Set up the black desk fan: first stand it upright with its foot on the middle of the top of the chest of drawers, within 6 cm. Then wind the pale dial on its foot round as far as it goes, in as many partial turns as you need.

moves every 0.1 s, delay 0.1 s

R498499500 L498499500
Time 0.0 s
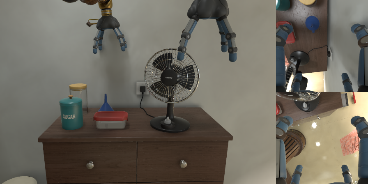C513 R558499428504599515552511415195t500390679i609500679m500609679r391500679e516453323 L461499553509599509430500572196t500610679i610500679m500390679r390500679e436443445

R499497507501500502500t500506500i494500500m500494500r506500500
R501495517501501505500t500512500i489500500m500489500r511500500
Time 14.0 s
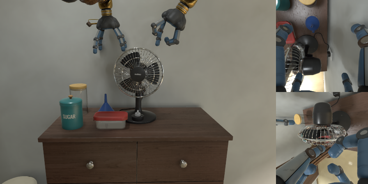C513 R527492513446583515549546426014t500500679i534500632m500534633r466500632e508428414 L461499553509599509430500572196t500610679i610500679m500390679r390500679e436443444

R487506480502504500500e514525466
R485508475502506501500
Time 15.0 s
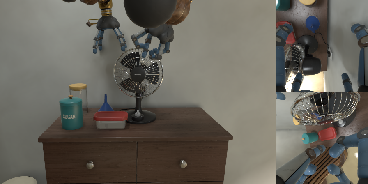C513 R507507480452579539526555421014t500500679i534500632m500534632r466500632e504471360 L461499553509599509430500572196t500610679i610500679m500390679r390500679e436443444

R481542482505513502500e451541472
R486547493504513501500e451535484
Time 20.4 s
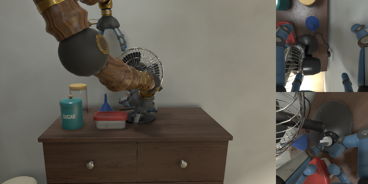C513 R499577502479566572485571431020t500494682i534500632m500534632r466500632e469498363 L461499553509599509430500572196t500610679i610500679m500390679r390500679e436443444

R517477474t500505497e500502482
R515472471e498503480
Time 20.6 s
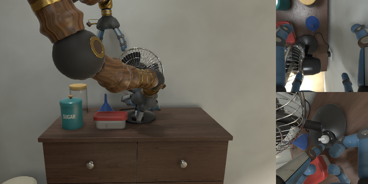C513 R503573497479566572485571431016t500498680i534500632m500534632r466500632e467499360 L461499553509599509430500572196t500610679i610500679m500390679r390500679e436443444

R512468469e493504481
R509465469e490505483
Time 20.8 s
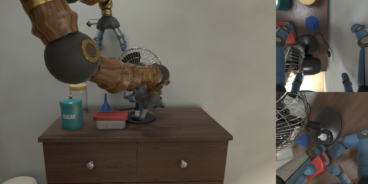C513 R507566490479566573484571431014t500500679i534500632m500534632r466500632e465500354 L461499553509599509430500572196t500610679i610500679m500390679r390500679e436443444

R508465469e490504485
R507466470e492503488
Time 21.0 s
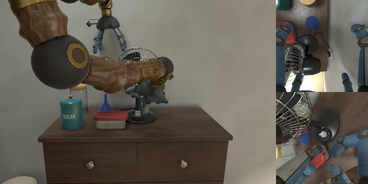C513 R509559483480566573484571431014t500500678i534500632m500534632r466500632e461502350 L461499553509599509430500572196t500610679i610500679m500390679r390500679e436443444

R506471475e496501491
R504478481
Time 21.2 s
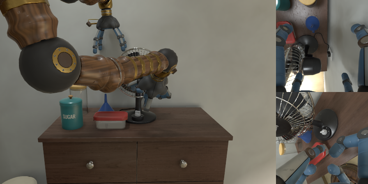C513 R511551477480566573484571432014t500500678i534500632m500534632r466500632e457503347 L461499553509599509430500572196t500610679i610500679m500390679r390500679e436443445

R502486488
R500494495
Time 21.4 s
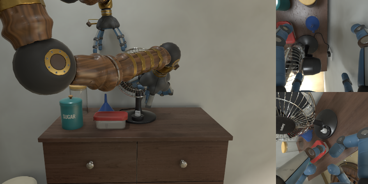C513 R512547473479566573484571431014t500500678i534500632m500534632r466500632e455504346 L461499553509599509430500572196t500610679i610500679m500390679r390500679e436443445

R498498499
hold
